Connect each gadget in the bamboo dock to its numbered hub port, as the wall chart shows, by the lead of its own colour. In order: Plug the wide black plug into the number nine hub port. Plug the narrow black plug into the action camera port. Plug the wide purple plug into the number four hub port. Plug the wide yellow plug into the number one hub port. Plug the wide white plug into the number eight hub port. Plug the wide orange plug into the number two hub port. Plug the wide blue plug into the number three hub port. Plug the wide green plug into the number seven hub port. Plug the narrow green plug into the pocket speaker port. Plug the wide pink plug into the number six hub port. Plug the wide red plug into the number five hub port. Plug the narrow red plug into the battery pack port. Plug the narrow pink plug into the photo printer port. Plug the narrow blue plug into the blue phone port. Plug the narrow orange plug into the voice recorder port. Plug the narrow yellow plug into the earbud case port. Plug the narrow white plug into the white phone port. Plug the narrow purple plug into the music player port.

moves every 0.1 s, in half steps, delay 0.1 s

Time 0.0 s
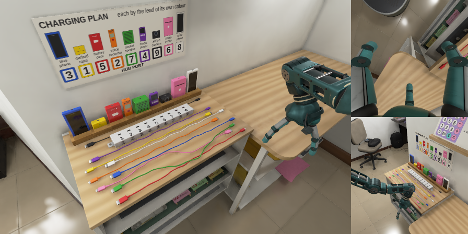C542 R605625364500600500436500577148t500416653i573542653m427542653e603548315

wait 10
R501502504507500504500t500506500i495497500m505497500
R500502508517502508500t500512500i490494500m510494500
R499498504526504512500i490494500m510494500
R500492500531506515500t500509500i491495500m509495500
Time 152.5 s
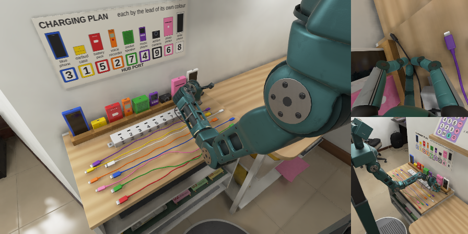C542 R530645444523581554468559426008t500488652i511506653m489506653e538615339

R535500499496536501500
R535500501498538500500
R534500506501538498500
R531500509503536497500
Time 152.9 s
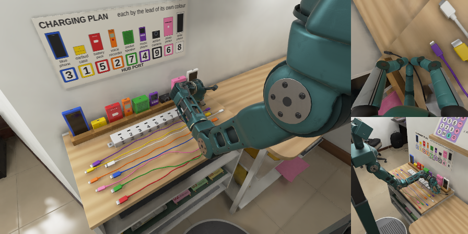C542 R539645444538581544446558439008t500488652i511506653m489506653e534610347

R527500510503532497500
R521500509501528496500
R515500509501520496500
R510500506503512497500
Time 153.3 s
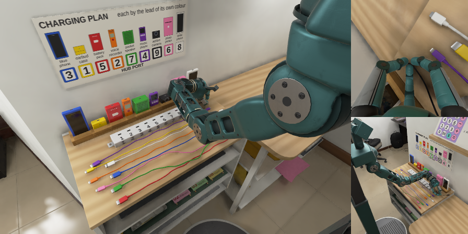C542 R543645445548580537437560451008t500488652i511506653m489506653e531605354

R507498502501506498500
hold
R500500500
hold
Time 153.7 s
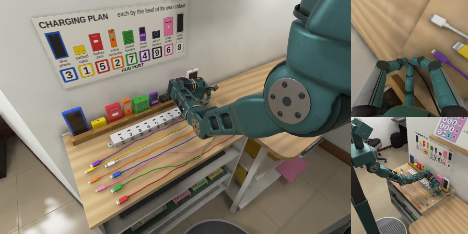C542 R545645446550579536436562454008t500488652i511506653m490506653e530602357

hold
hold
hold
hold
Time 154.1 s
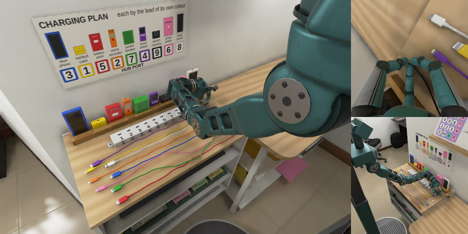C542 R544645446550579536436562454008t500488652i511506653m490506653e530602357

hold
R500496500t500495500i504503500m495503500
R500492500500498500500t500493500i506504500m494504500
R500486502500486500500
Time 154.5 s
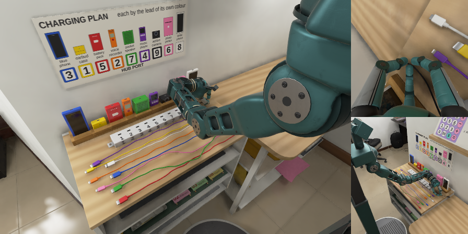C542 R544644446550579536436562454012t500485652i512507653m488507652e530602357

R503480503500472500500
R505480505500466500500
R506484507500464500500
R507488513502464500500
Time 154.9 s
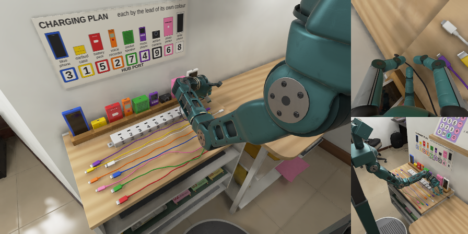C542 R545640447542579545447561442022t500481652i517510653m483510653e535608351

R508490516502464500500
R509492520500466500500
R510492522500466500500
R511494526500464502500
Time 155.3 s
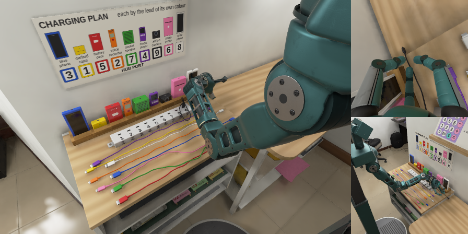C542 R546638452527579555466561429022t500481652i517510653m483510653e542613344

R512496532500464502500
R515498533502466500500
R514498531502470500500
R509498520500482502500
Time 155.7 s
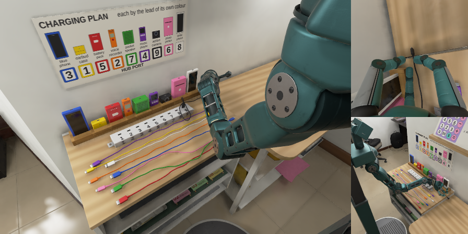C542 R549638458514579560483562423022t500481652i517510653m483510653e547614345

hold
hold
hold
hold
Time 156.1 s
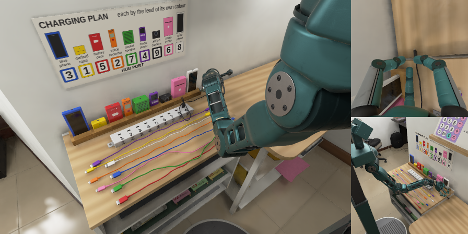C542 R549637460510579561487561422022t500481652i517510653m483510653e548613346

hold
R491508496498514500500t500501500i498499499m502499499
R484514494498528500500t500505498i492496497m508496497
R483514496498532500500t500502500i498499500m502499500
R485516498498532500500t500504499i495497498m505497498
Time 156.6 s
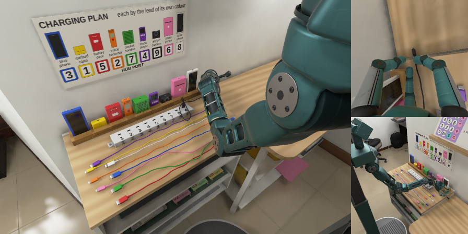C542 R547639459517580558476561424015t500483651i513508651m487508651e544612348

R489516499496532501500t500509496i489494494m511494494
R493516498496528501500t500501500i499499500m501499500
R496514499498518500500t500497502i504502503m496502503
R498514499500508498500i507504504m493504504
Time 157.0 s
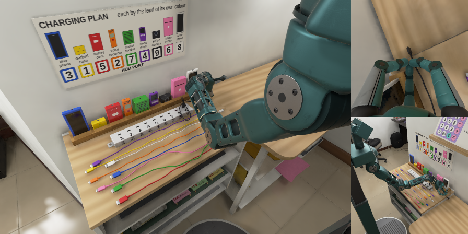C542 R546643458529581552460559430004t500488650i508505649m492505649e540608353

R498510499
R498506500500500500500
hold
R500502500
